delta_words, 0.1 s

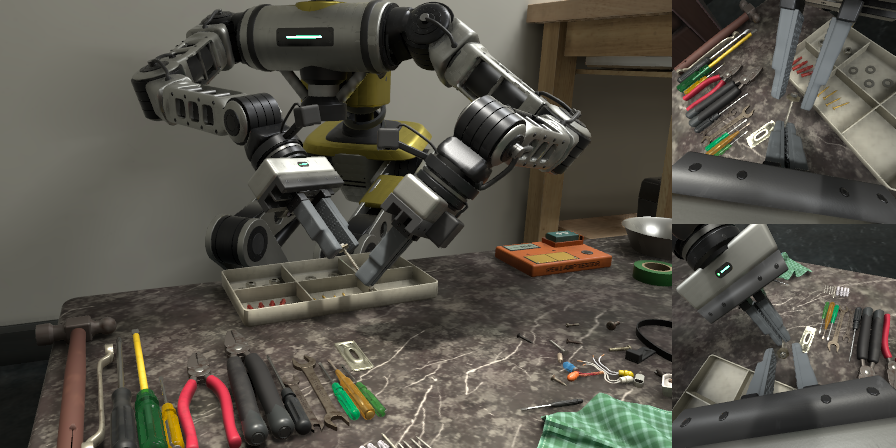R 4 217 680, 54 66 -52, -62 -10 -78, 23. L 40 244 653, -61 79 -2, 41 34 85, 2. Camera 739, 0 27 96, 100 0 0

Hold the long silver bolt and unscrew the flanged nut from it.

R right 0 tipnear 10 ccw 12 tipleft 10 close 23 L right 0 tipaway 0 close 2
